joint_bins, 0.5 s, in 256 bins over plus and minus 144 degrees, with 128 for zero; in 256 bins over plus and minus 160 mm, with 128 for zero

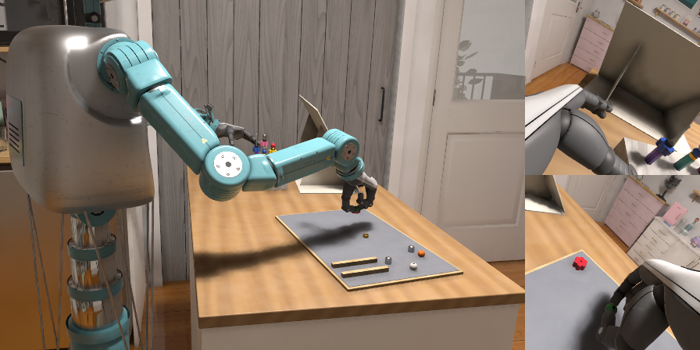R joints 23 43 1 80 50 -65 1, 526 -463 47, 2 17 -99, 99 -11 0, 3, tips 18 33 106, 18 59 108, 6 44 66. L joints 52 14 3 35 77 -68 -6, 635 193 95, -8 -92 -37, -99 4 12, 96, tips 15 12 123, 21 -106 124, 4 -106 125. Torso joints 382. Base. Camera -360 -1256 463, 57 77 -27, 81 -59 2

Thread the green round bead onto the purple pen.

137 133 127 136 131 114 134 0 128 128 128 128 128 128 128 128 128 128 128 128 128 128 128 128 255 128 128 128 128 128 128 128 128 128 128 128 128 128
